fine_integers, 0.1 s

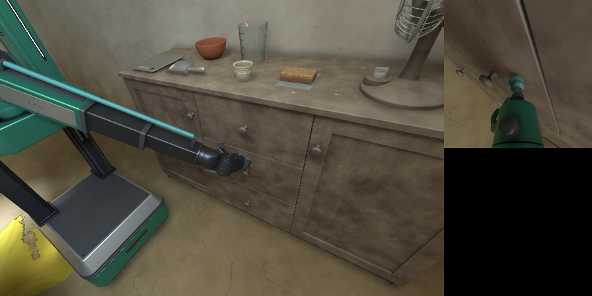R 701 441 156, 0 82 -57, 17 56 81, 40. Camera 1015 -121 773, -47 60 -64, 84 54 -11
70137,44133,15641,-2358,-27048,-14132,4000

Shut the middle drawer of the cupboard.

70063,42601,16383,-2329,-27052,-14098,4000
